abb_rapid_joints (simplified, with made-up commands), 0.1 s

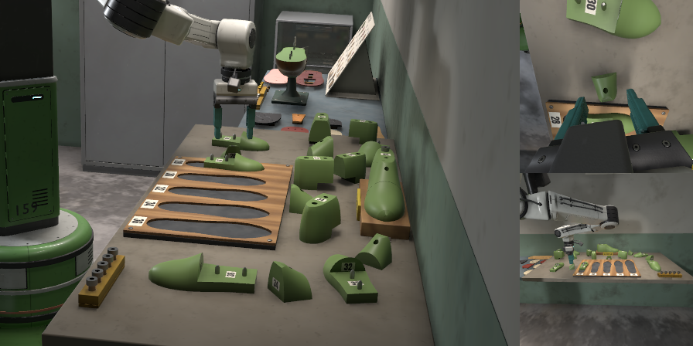R joints 18 84 -116 138 66 -78 -26, 596 239 68, 0 0 -100, 50 87 0, 64. Torso joints 473. Base. Camera 2053 -890 566, -73 61 -31, 63 78 5
MoveAbsJ [18.0,83.7,-115.9,137.5,66.1,-77.6,-26.5], v10, fine, tool0;
g_MoveTo 64.4;
Set_torso [473.1];
Set_base [0.0,0.0,0.0];

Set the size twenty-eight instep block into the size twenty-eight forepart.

MoveAbsJ [17.9,82.9,-117.0,136.9,64.9,-77.4,-26.5], v50, fine, tool0;
Set_base [0.1,0.0,0.0];
